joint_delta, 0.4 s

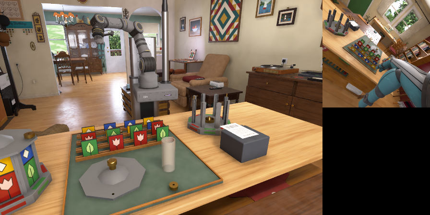R joints -15 -30 -65 104 2 65 -54, 260 -285 322, 0 0 -100, 100 0 0, 81, tips 13 -10 103, 18 89 104, 3 90 105. Torso joints 527. Base. Camera 1392 -220 381, -92 22 -32, 23 97 -2

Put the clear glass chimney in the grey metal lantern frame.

R502499501501500501500500 B586419545
